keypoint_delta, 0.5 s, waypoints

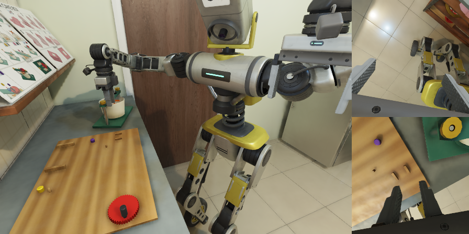R -295 273 723, 0 100 0, 2 0 100, 30. L 257 132 339, 0 100 0, -67 0 74, 110. Base. Camera 441, -1 44 90, 100 3 0

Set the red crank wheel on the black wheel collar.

R569529310492500501507500499 L500500500
